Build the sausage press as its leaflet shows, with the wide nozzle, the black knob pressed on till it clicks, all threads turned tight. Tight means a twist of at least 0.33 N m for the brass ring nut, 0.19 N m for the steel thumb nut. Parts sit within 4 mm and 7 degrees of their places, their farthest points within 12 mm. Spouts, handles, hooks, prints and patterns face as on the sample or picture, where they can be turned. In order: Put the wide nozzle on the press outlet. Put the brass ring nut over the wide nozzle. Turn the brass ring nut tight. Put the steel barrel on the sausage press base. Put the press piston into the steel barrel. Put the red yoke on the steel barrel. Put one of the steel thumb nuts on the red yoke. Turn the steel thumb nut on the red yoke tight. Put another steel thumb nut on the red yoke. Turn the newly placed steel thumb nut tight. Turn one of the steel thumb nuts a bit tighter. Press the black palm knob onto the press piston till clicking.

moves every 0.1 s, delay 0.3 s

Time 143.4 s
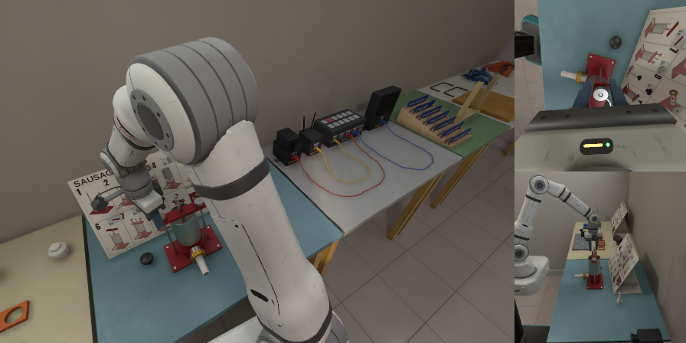C543 R436640352501600500423501563036e492525304

hold
hold
R495500504
R488500506
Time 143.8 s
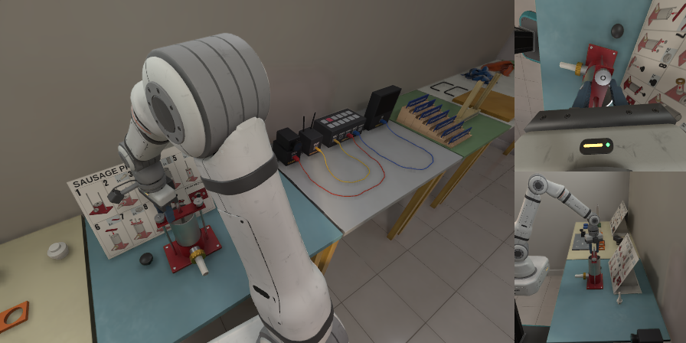C543 R441640357500600500423500564035e493525306

R480500494
R479500479
R488500477
R503500487
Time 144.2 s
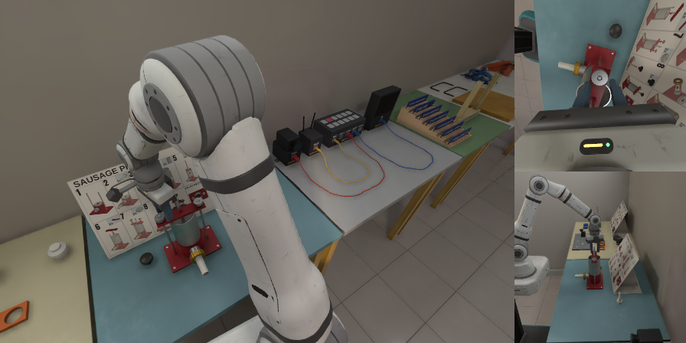C543 R438640358501600500423501564036e491526307

R518500506
R521499521
R512500521
R497499513
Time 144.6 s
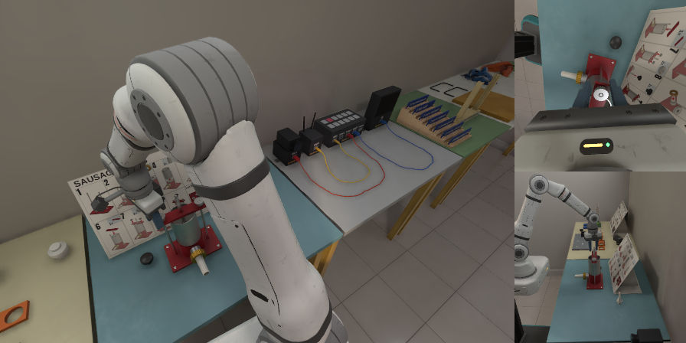C543 R436640352501600500423500563036e492525304

R482499495
R479501479
R487500478
R502500487
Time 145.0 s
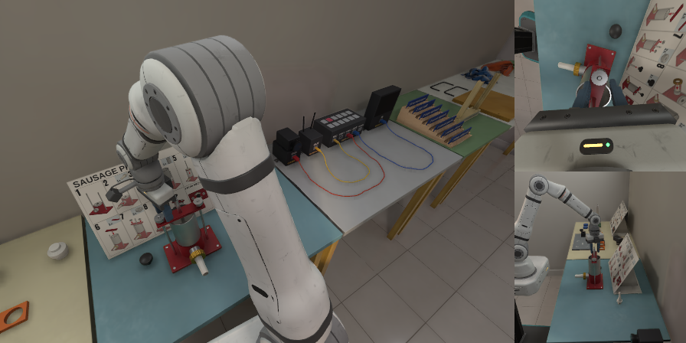C543 R438639358501600500423501563036e491526307

R518500505
R522499521
R513499522
R497499513
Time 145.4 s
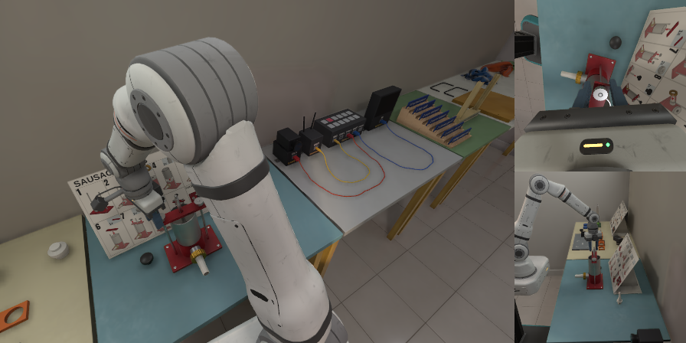C543 R436640352501600500423500563036e492525304

R482500494
R479501479
R487500478
R502500487
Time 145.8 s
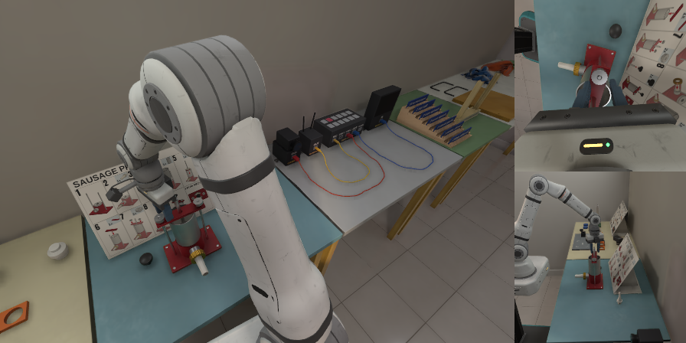C543 R438640358501600500423501563036e491526307

R518500505
R522499521
R513500522
R498499514
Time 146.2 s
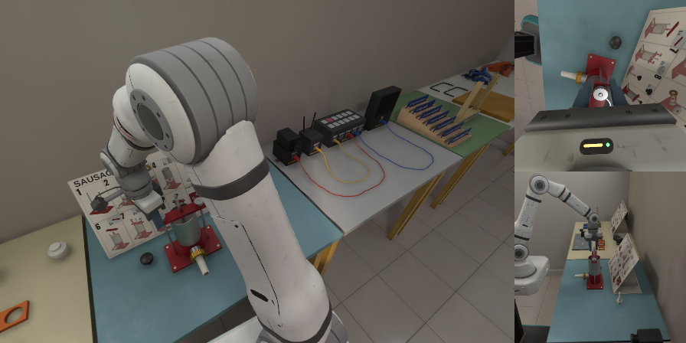C543 R436640352501600500423500563036e492525304

R482499495
R478501479
R486500476
R501500485
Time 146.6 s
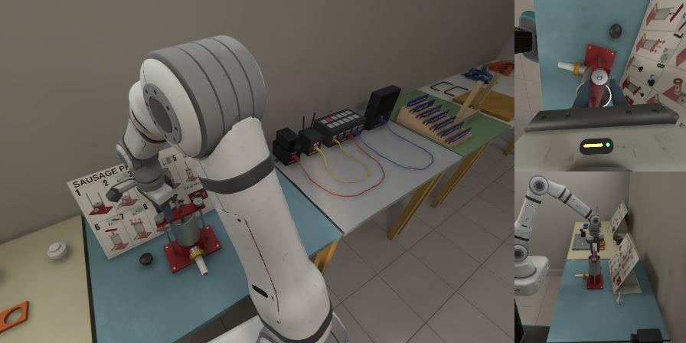C543 R438639359501600500423501563036e491526307

R517500505
R521499520
R511500514
R497499501
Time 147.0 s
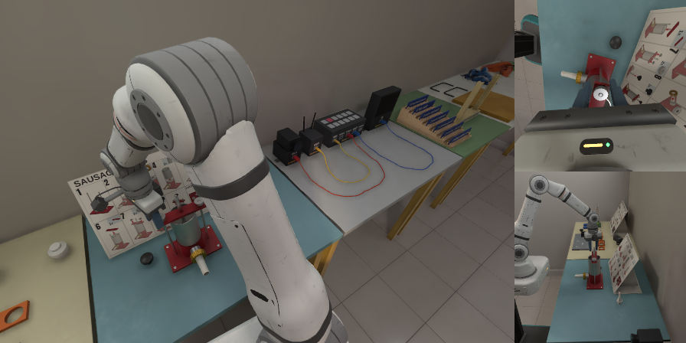C543 R436640352501600500423501563036e492525304

R491499494
hold
hold
hold
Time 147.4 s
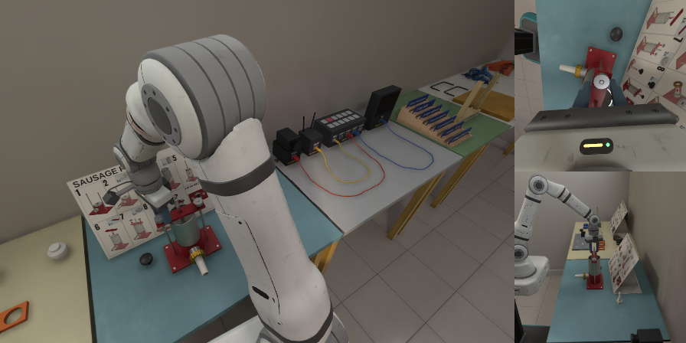C543 R437639355500600500423500563035e491526306

R499500501
R500500502500500500465
hold
hold
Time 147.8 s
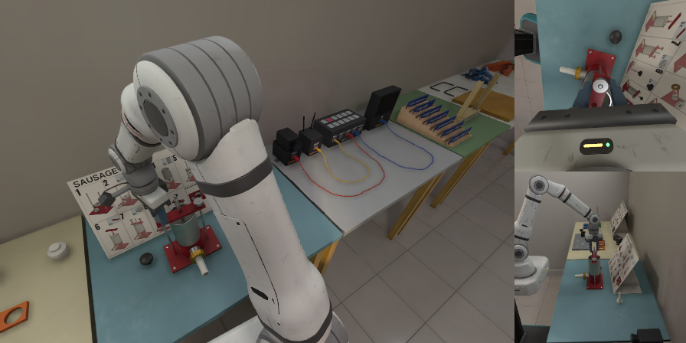C543 R437639355501600500423500564035e491526306

hold
R499500500500502500500
R499500500500514500500
R499500500500526500500
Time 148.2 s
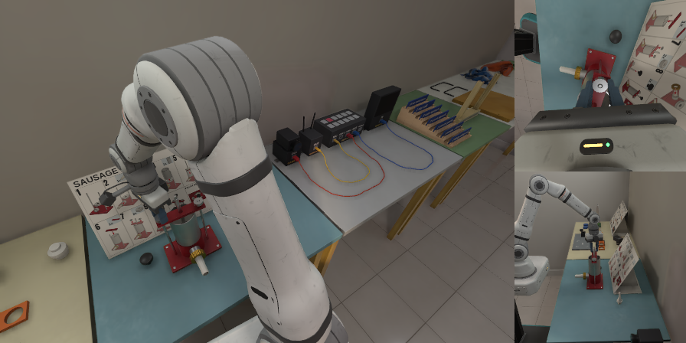C543 R437640355501600500423501564027e491526306

R500500500500500500500
hold
hold
hold
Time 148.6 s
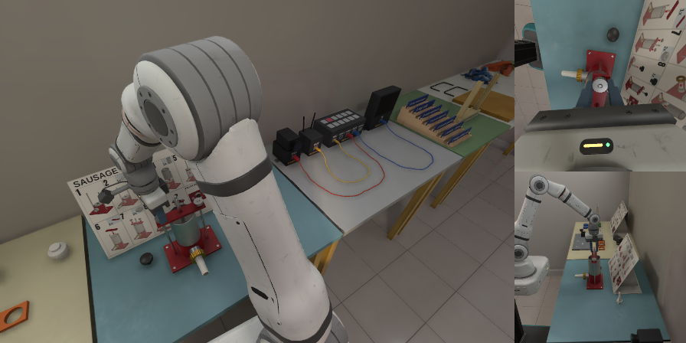C543 R437640355501600500436501577027e491526306

hold
R500500500500500500500
R500500500500506500500
R500500500500512500500
R500500500500511500500
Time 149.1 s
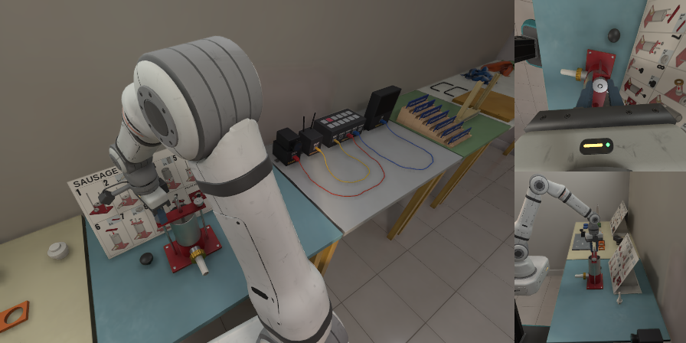C543 R437640355501600500427501569026e491526306

R500500500500507500500
hold
hold
R500500500500503500515
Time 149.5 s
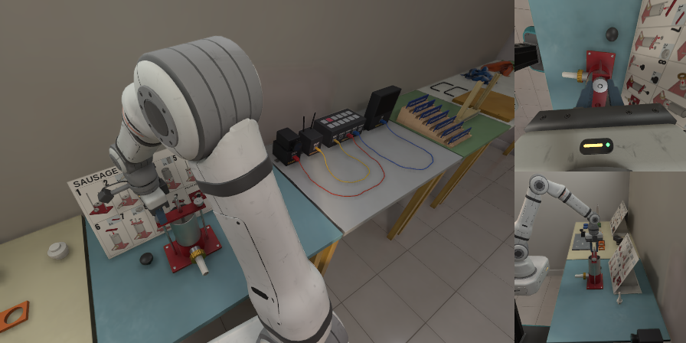C543 R437640355501600500434501575026e491526306

hold
hold
hold
hold
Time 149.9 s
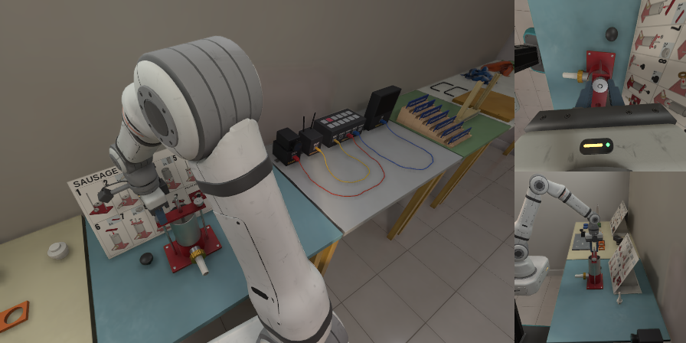C543 R437640355501600500435501576037e491526306

R500500500500498500500
R500499500500497500500
hold
R500500500500499500500
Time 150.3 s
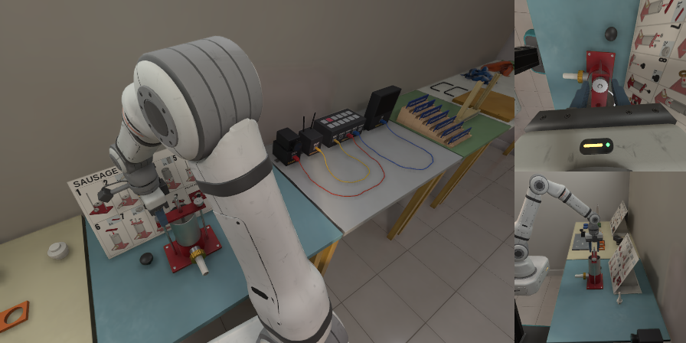C543 R437640355501600500435501576041e491526306

hold
R500500500
R500498500
R501488499
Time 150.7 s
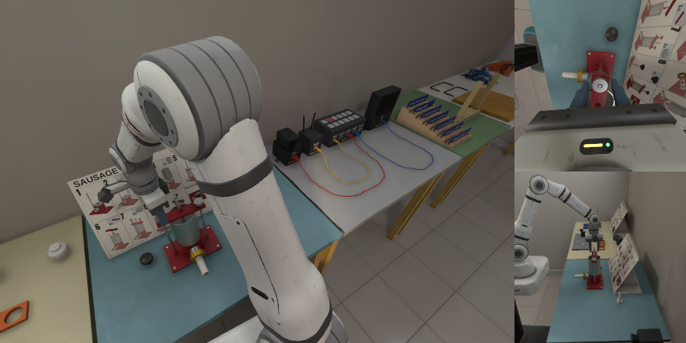C543 R437640355501600500433501575041e491526306

R504478498
R517473491500498500500
R531474484501497501500
R541477482
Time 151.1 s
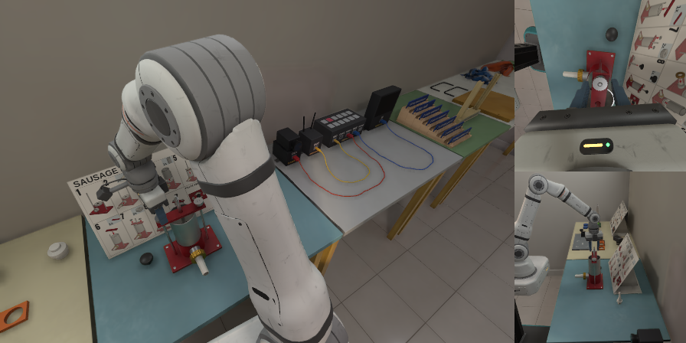C543 R438635355500600500433501575041e494524304

R546481486501499501500
R546490504501502500500
R541499522500505500500
R523509538499504499500
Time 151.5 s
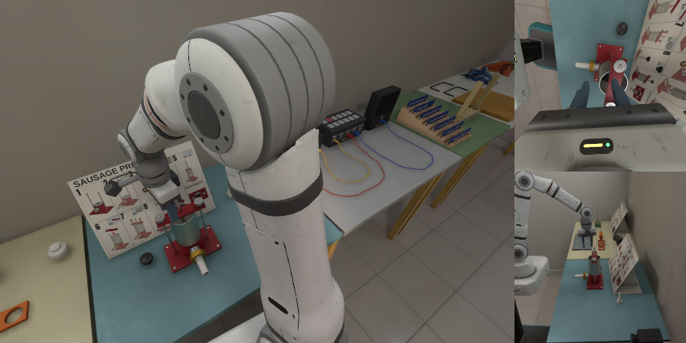C543 R453626349499600501431498573041e508518292

R504517545498501498500
R493524542499499498500
R492528533
R496525518
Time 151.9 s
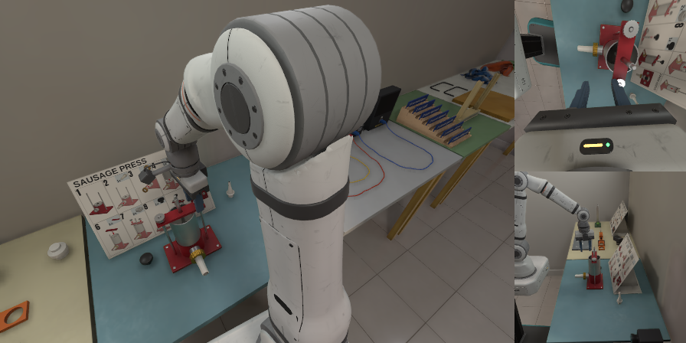C543 R463628361499600500434500575041e508519298

R498520506500499500500
R499511500
R500504499
hold
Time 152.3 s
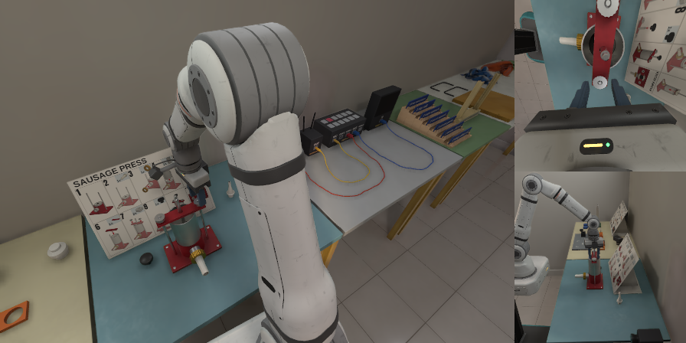C543 R462638370500600499433501575041e502524309

hold
R500500500500500500460
hold
hold
hold
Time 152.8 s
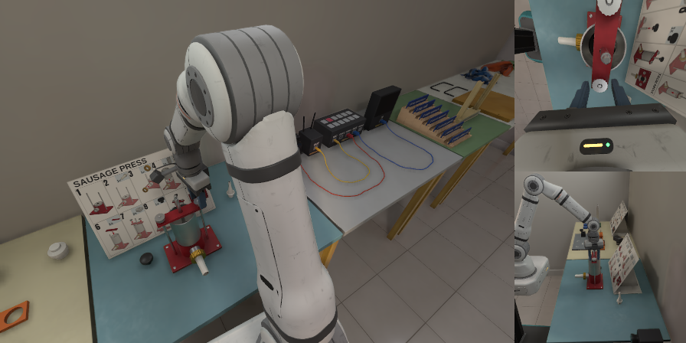C543 R461639370500600499433501574041e502524310

hold
hold
R499499501501501500500
R499499501501506500500
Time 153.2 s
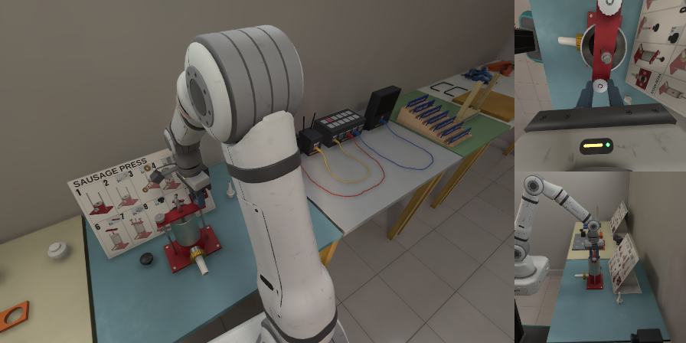C543 R462639370500600499433501574025e502524310

R499499501500511500500
R499499501500509500500
hold
hold
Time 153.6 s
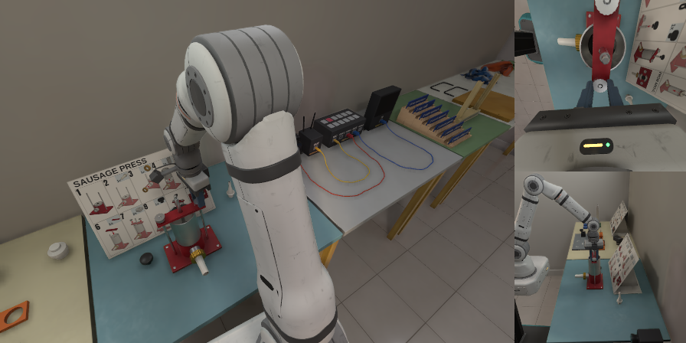C543 R462639370501600500439501579025e501524310

R499499501500515500500
R499499501500529500500
R499499501500536500500
R499499501501537500500
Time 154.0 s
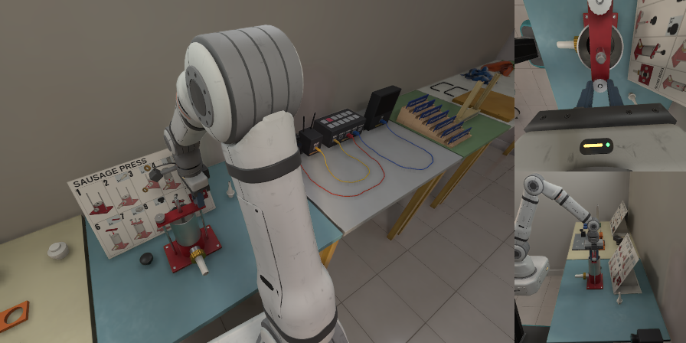C543 R462639370501600500447501585025e501524310

R499499501501537500500
R500500500500500500500
hold
hold
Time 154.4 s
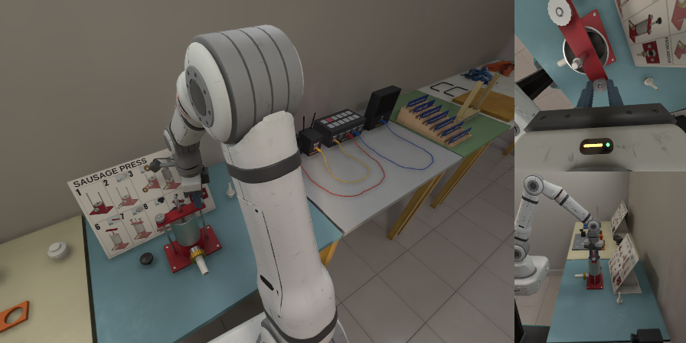C543 R462639370501600500493500600025e502524310

hold
hold
R500500500500500500500
R500500500500505500500
R500500500500511500500
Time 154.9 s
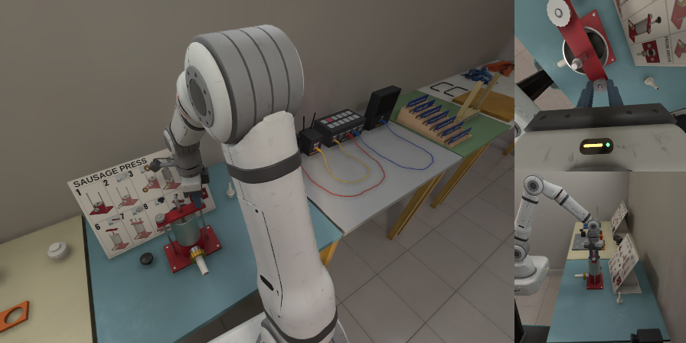C543 R462639370501600500482500598025e502524310

R500500500500511500500
hold
hold
R500500500500503500516
hold
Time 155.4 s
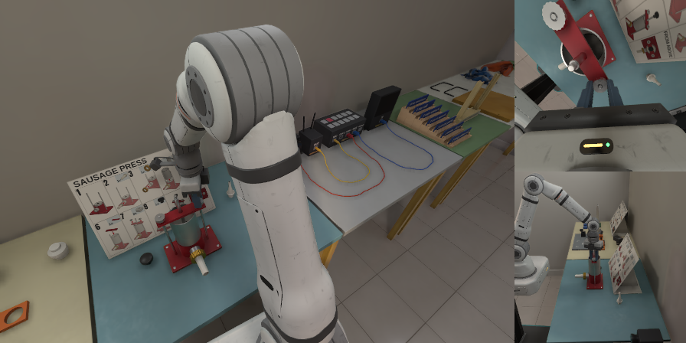C543 R462639370501600500490500600025e502524309

hold
hold
hold
hold
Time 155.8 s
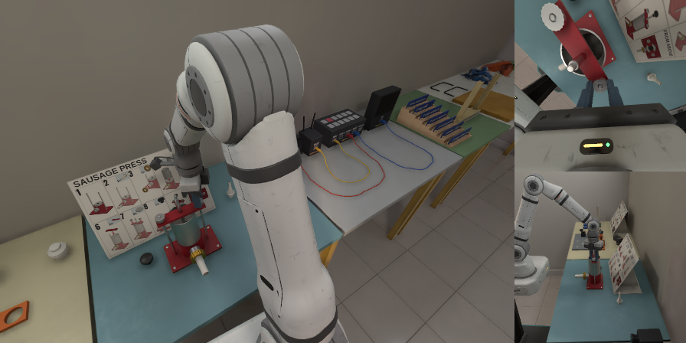C543 R462639370500600500492500600034e502524309

hold
R500500500500498500500
R500499500500496500500
hold
